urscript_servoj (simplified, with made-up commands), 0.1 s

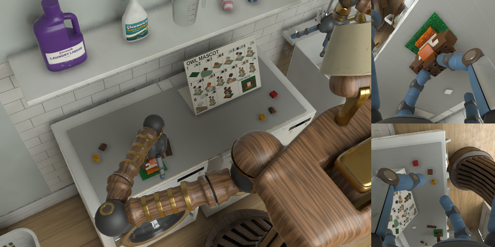R joints 90 96 -74 124 104 -99 -92, 474 -476 439, 0 0 -100, -62 79 0, 44, tips 0 -32 179, 143 0 160, 0 32 179, -145 0 158. L joints 81 80 -108 129 65 -78 -40, 511 376 147, 12 0 -99, 3 100 1, 25, tips 0 23 178, 115 0 177, 0 -22 178, -116 0 177. Torso joints 460. Base. Camera -266 742 1674, 46 -32 -83, -50 -86 5
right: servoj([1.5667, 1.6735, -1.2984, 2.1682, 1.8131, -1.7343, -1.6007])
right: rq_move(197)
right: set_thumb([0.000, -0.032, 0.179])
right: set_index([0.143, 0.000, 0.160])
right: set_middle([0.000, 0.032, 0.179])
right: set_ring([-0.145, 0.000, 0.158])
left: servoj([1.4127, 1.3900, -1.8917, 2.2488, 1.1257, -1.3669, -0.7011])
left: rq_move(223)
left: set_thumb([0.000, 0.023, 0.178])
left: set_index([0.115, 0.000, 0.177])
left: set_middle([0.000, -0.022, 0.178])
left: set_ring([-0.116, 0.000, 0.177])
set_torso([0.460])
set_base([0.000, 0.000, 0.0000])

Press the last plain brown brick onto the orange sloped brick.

right: rq_move(198)
right: set_index([0.147, 0.000, 0.157])
right: set_ring([-0.147, 0.000, 0.158])
left: servoj([1.3875, 1.3895, -1.9022, 2.2485, 1.0959, -1.3880, -0.6662])
left: rq_move(242)
left: set_thumb([0.000, 0.001, 0.164])
left: set_middle([0.000, 0.008, 0.160])
set_base([0.000, 0.000, -0.0003])
